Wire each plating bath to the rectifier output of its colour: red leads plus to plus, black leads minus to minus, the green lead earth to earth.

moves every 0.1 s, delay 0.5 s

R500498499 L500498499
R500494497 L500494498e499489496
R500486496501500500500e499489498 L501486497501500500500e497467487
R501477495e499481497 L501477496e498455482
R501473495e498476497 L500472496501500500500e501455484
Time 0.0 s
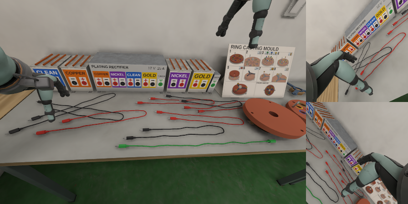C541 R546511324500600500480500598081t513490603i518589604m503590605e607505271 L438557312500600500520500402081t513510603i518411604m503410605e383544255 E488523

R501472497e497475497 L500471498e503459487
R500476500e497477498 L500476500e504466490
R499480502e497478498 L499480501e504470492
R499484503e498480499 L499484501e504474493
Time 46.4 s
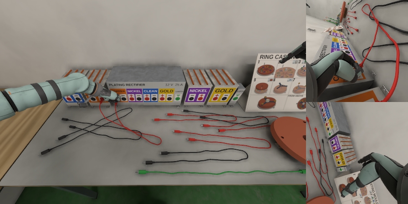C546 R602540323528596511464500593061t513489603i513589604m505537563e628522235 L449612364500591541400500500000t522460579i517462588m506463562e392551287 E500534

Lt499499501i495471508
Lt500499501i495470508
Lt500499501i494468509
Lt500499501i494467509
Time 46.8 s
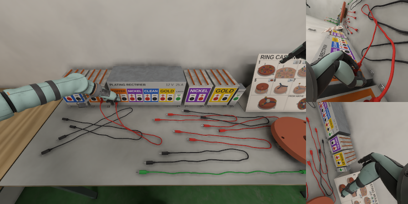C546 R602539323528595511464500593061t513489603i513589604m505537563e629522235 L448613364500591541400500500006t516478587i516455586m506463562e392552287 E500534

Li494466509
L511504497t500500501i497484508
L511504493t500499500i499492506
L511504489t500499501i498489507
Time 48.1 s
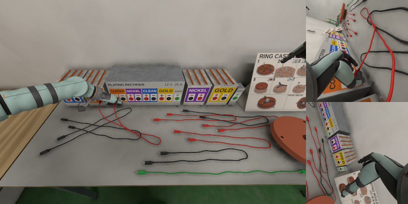C546 R602540323527596511464500593061t513489603i513589604m505537563e628522234 L449613359500591541400500500011t515475590i514441595m506463562e388550285 E500534

Lt500499500i501506499
Lt500499500i501506500
Lt499498500i500505500
Lt500497500i500502499
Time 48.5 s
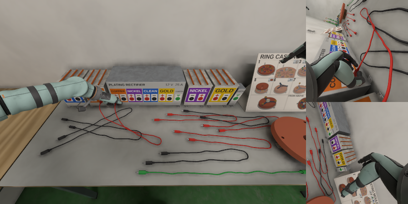C546 R602539323527596511464500593061t513489603i513589604m505537563e628522234 L449613359500591541400500500008t515475590i515446593m506463562e389550284 E500534

Lt500496500i500500499
Lt500500499i500501499
Lt502489493i503513492m500500499
Lt503478484i505522482m500500497
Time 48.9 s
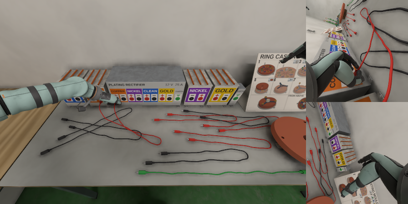C546 R602540323527596511464500593061t513489603i513589604m505537563e628522234 L449613359500591541400500500001t515472590i516454592m506463562e389550284 E500534

Lt505471476i507526473
Lm500500497
Lt505471474i507526471m500500497
L500499501i508527471
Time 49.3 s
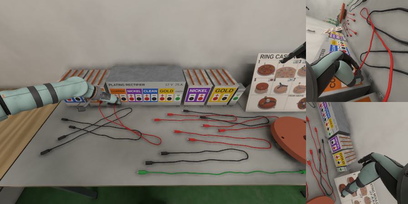C546 R602540323527596511464500593061t513489603i513589604m505537563e628522234 L449613359500591541400500500000t515470591i516454592m506463562e389550284 E500534

L500499502t506471474i508527470m500500497
L499498504
L499499506
L499500507t505470472i508528470m500500498
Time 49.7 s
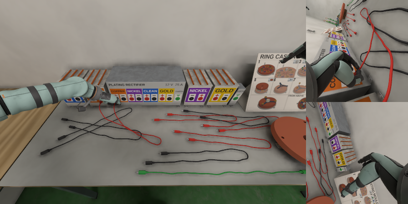C546 R602540323527596511464500593061t513489603i513589604m505537563e628522234 L449613359500591541400500500000t515470591i516455593m506463559e389550284 E500534

L499500508
L498500509i507526475m500499498
L499501509t502472473i505522483
L501499506t502474476i501509501
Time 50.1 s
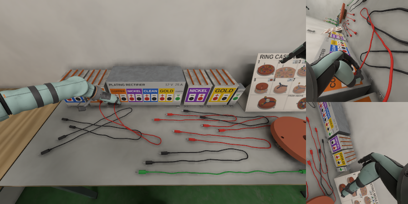C546 R602540323527596511464500593061t513489603i513589604m505537563e628522235 L449613360500591541400500500000t515469592i516455593m506463556e389551285 E500534

hold
hold
Lt501473474i501508499
hold
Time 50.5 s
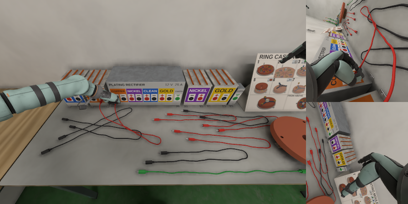C546 R602540323527596511464500593061t513489603i513589604m505537563e628522235 L449614362500591541400500500000t520463589i520472576m506462553e391552287 E500534

L500500501
hold
hold
Lt501474475
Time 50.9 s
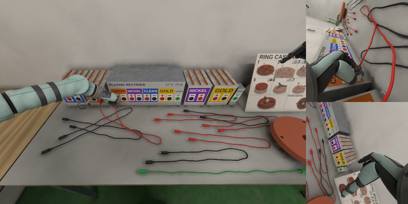C546 R602540323527596511464500593061t513489603i513589604m505537563e628522236 L449613363500591541400500500000t521464590i520473577m506462553e391552287 E500534

Li501507499
L501498501t500476477i500506500m500500498
Lt500479482i500503502
Lt499481484i499501504
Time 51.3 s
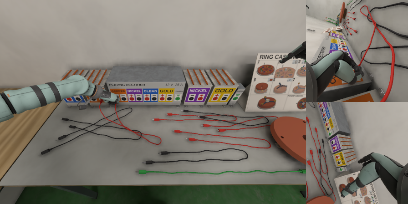C546 R602540323527596511464500593061t513489603i513589604m505537563e628522235 L449614362500591541400500500000t520464590i520473577m506462553e390552286 E500534

L500498500t498490492i498492509m500501502
Lt496505499i496479513m500502506
L501498500t495513502i495473513m499501508
Lt495514502i495473513
Lt497509501i496478509m500500503
Lt499503499i497482507m500500502
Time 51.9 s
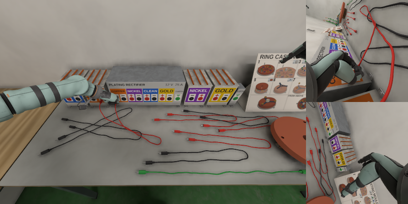C546 R602540323527596511464500593061t513489603i513589604m505537563e628522235 L449614362500591541400500500000t520464590i520472577m506462551e390552286 E500534

Li498488505m500500502
Li500499501m500500503
Li501505499
Li501507499
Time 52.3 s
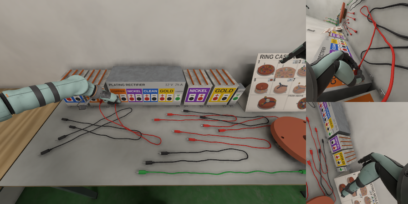C546 R602540323527596511464500593061t513489603i513589604m505537563e628522235 L449613361500591541400500500001t516473592i517455585m505463558e390551286 E500534

hold
Lt500499500i500503500
L500499498t500498500i500502500
L501499494t500496498i501506498m500500499
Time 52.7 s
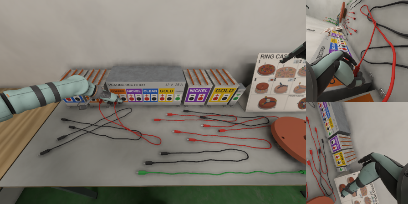C546 R602540323527596510464500593061t513489603i513589604m505537563e628522234 L449614361500591541400500500012t515476591i514439592m505464562e390552285 E500534

L502499492t500501500i500501500m500499500
Lt500497498i501505498m500500499
Lt500501501i500498501m500500501
hold
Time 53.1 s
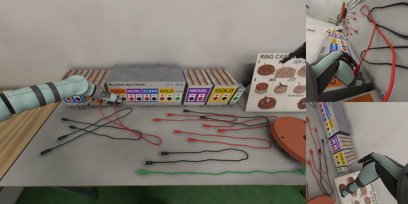C546 R602540323527596511464500593061t513489603i513589604m505537563e628522234 L449613361500591541400500500009t515476591i515445592m505464562e390552286 E500534

hold
Lt500497500i500504500
Lt500495500i500505500
Li500505500
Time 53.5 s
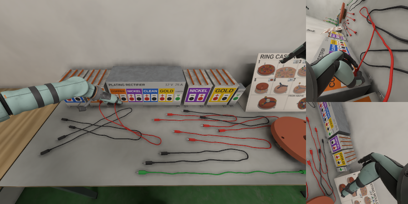C546 R602540323527596511464500593061t513489603i513589604m505537563e628522234 L449614359500591541400500500006t515474590i515448591m505463562e389551285 E500534

Lt500497500i501505500
Lt500498500i501505500
Lt500498500i501503500
Lt500499498i500503498
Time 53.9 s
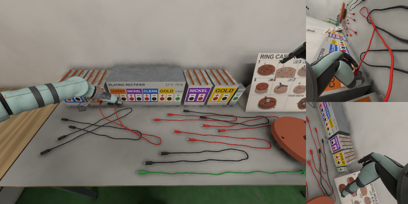C546 R602540323527596511464500593061t513489603i513589604m505537563e628522234 L449614359500591541400500500004t515473591i515449592m505464563e389551285 E500534

Lt502485491i503515490m500500498
Lt504476481i506523479m500500497
L500498499t505472477i507525475
Lt504476482i506522480m500500497
